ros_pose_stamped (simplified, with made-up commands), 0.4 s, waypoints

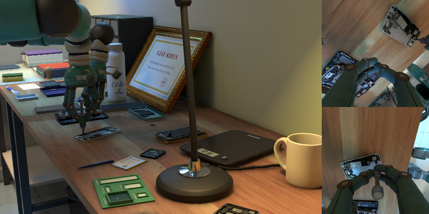R 503 -87 65, 0 0 -100, -99 -12 0, 4, tips 0 -11 144, 12 10 146, -12 11 146. L 564 47 53, -28 -13 -95, -70 -65 29, 0, tips 0 5 145, 12 -3 147, -12 -5 146. Base. Camera 172 -1256 391, 43 87 -25, 90 -45 -2
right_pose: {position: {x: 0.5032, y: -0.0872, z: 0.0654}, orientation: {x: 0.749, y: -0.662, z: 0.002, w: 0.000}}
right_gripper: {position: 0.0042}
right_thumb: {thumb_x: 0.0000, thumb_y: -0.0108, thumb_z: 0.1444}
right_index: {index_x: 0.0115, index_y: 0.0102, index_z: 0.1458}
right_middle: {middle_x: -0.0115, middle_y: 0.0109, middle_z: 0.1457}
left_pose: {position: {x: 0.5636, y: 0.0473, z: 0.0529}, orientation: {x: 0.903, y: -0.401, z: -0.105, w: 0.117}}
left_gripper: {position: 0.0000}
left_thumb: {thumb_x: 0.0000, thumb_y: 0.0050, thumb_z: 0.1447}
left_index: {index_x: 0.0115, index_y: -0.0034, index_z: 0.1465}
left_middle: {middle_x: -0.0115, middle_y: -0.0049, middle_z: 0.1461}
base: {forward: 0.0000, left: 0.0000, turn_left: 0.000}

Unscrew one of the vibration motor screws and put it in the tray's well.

right_pose: {position: {x: 0.5023, y: -0.0846, z: 0.0634}, orientation: {x: 0.930, y: -0.368, z: 0.002, w: -0.001}}
right_gripper: {position: 0.0000}
right_thumb: {thumb_x: 0.0000, thumb_y: 0.0090, thumb_z: 0.1338}
right_index: {index_x: 0.0115, index_y: -0.0061, index_z: 0.1382}
right_middle: {middle_x: -0.0115, middle_y: -0.0062, middle_z: 0.1376}
left_pose: {position: {x: 0.5633, y: 0.0473, z: 0.0526}, orientation: {x: 0.903, y: -0.401, z: -0.105, w: 0.117}}
left_thumb: {thumb_x: 0.0000, thumb_y: 0.0028, thumb_z: 0.1442}
left_index: {index_x: 0.0115, index_y: -0.0013, index_z: 0.1459}
left_middle: {middle_x: -0.0115, middle_y: -0.0038, middle_z: 0.1455}
base: {forward: 0.0005, left: 0.0000, turn_left: 0.000}
